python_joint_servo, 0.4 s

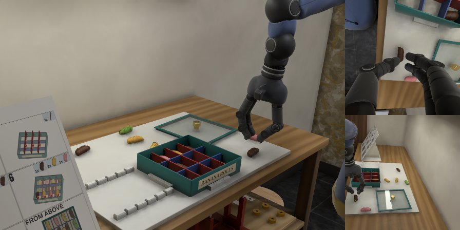R joints 99 56 -114 134 -71 -16 157, 557 -281 80, 13 2 -99, 98 14 14, 12, tips 0 -18 176, 15 17 178, -15 17 178. Torso joints 666. Base. Camera -30 718 533, 63 -69 -34, -72 -69 5
arm.servo_j([1.723, 0.979, -1.996, 2.342, -1.245, -0.275, 2.742])
arm.gripper.move(0.012)
arm.move_thumb(0.000, -0.018, 0.176)
arm.move_index(0.015, 0.017, 0.178)
arm.move_middle(-0.015, 0.017, 0.178)
torso.move(0.666)
base.move(0.000, 0.000, 0.000)

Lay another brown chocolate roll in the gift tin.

arm.servo_j([1.658, 0.974, -2.008, 2.308, -1.208, -0.333, 2.708])
arm.gripper.move(0.000)
arm.move_thumb(0.000, -0.006, 0.172)
arm.move_index(0.015, 0.007, 0.175)
arm.move_middle(-0.015, 0.008, 0.175)
